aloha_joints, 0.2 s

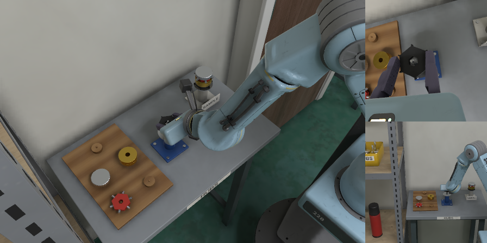R joints 43 31 -6 127 -133 43 -31, 323 -451 123, -1 -81 -59, -100 2 -1, 44. Torso joints 532. Camera 650 -51 805, -39 -45 -80, -75 66 0
[0.752, 0.540, -0.110, 2.222, -2.329, 0.752, -0.546, 0.61, 0.532]

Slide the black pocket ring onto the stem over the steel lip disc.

[0.762, 0.583, -0.098, 2.228, -2.389, 0.788, -0.490, 0.48, 0.532]
